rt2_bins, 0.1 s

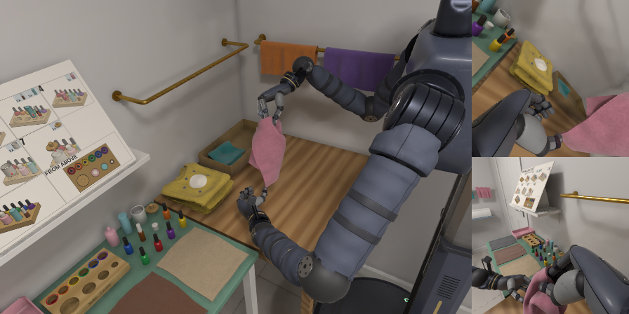R 482 -37 326, -18 61 -78, 88 45 15, 0, tips 19 34 124, 21 49 125, 4 43 123, -13 47 122, -27 49 109. L 480 77 124, 4 -100 -6, -96 -5 29, 37, tips 15 -21 124, 21 -73 126, 4 -73 125, -12 -73 122, -28 -75 109. Base. Camera 95 819 858, 43 -70 -58, -88 -47 -8

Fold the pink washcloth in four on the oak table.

0 128 128 128 128 128 128 255 128 128 128 128 128 128 128 128 128 128 128 128 128 128 128 128 128 128 128 128 128 158 128 128 128 128 128 128 128 128 128 128 128 128 128 128 128 128 128 128
